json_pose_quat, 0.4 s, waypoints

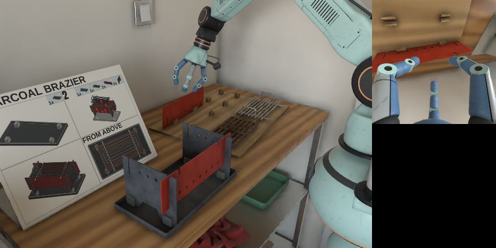R 630 -60 136, 20 32 -93, 41 83 37, 68, tips 0 -42 147, 37 21 146, -37 21 147. Base. Camera -95 831 525, 57 -70 -43, -77 -63 1
{"arm": {"position": [0.630, -0.060, 0.136], "rotation": [0.060, 0.227, 0.955, 0.180], "gripper": 0.068, "thumb": [0.000, -0.042, 0.147], "index": [0.037, 0.021, 0.146], "middle": [-0.037, 0.021, 0.147]}, "base": [0.000, 0.000, 0.000]}

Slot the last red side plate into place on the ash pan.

{"arm": {"position": [0.627, -0.060, 0.104], "rotation": [0.060, 0.223, 0.956, 0.180], "gripper": 0.053, "thumb": [0.000, -0.034, 0.147], "index": [0.030, 0.017, 0.147], "middle": [-0.030, 0.018, 0.147]}}
